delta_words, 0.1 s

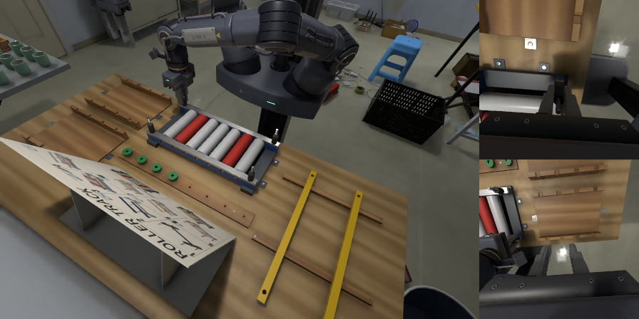R -346 312 724, 0 100 0, -88 0 48, 34. L -174 500 677, -2 100 1, 48 0 88, 16. Camera 1372, 5 77 63, 100 -7 0

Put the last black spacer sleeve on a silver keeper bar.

L right 0 tipaway 0 open 16
